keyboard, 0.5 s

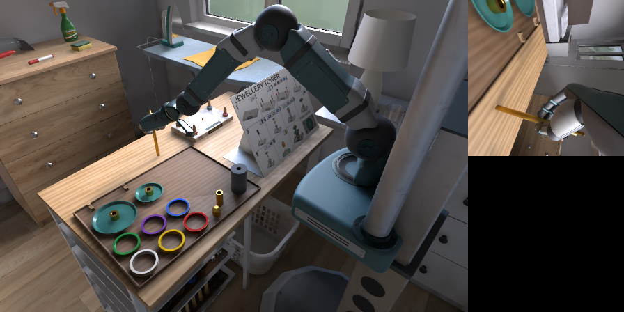R -294 590 925, -24 68 69, -94 1 -34, 10, tips 16 33 124, 24 58 126, 6 59 125. Base. Camera 1534, 0 61 79, 100 0 0

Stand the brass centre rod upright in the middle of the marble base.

> r9 x10 thumb 1 9 -3 index -1 -6 -2 middle 0 -2 -2
